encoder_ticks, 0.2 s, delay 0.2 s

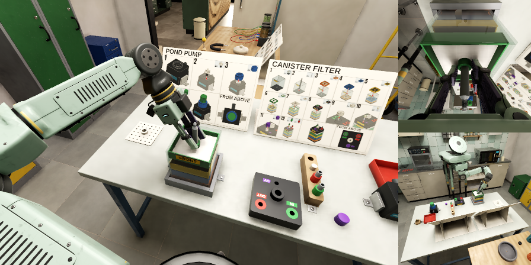R joints -73 104 79 109 46 85 -111, 624 13 164, -15 -47 -87, 95 -30 0, 29. Torso joints 602. Base. Head 0 44. Camera 239 0 557, 73 0 -69, 0 -100 0
1215,3230,2946,3292,2567,3017,788,29,602,0,0,2048,2048,2543

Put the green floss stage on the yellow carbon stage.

1212,3220,2965,3304,2589,3000,793,0,602,0,0,2048,2048,2543
